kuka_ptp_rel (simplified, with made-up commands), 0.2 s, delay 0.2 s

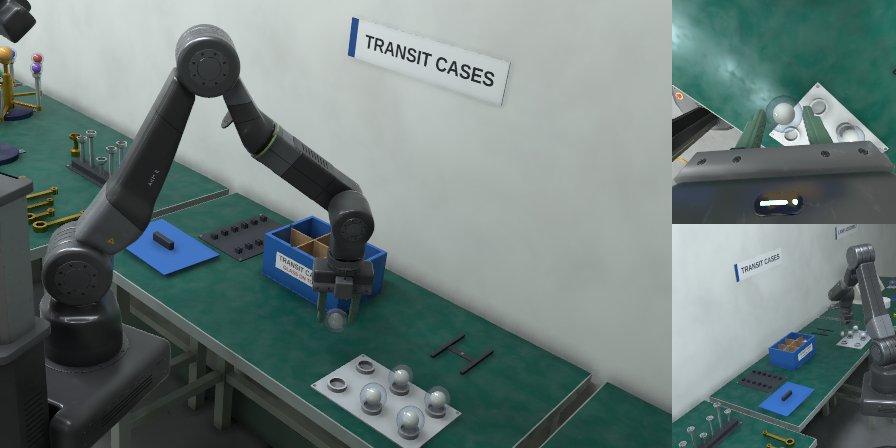R joints 55 36 90 8 54 -86, 300 -412 908, 10 5 -99, 45 -89 0, 49. Torso joints 428. Base. Camera -908 -827 1729, 84 31 -44, 39 -91 11

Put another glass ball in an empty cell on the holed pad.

PTP_REL {A1 -5.52, A2 -0.74, A3 -1.46, A4 -0.34, A5 1.58, A6 5.91}
GRIP(43.0)
